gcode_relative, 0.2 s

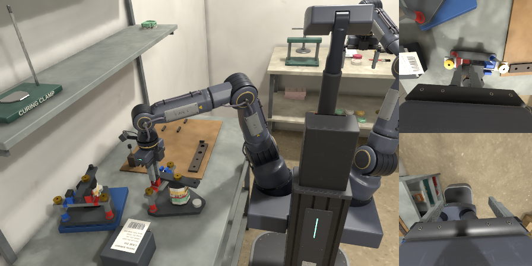R 417 -152 312, 0 0 -100, 0 -100 0, 110. L -226 535 139, 0 0 -100, 99 -15 0, 17. Base. Camera -953 124 799, 81 26 -53, 27 -96 -7

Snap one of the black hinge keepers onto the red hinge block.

T2 G91 G1 X0.0 Y0.0 Z0.0 A0.0 B0.0 C0.0 S31.8
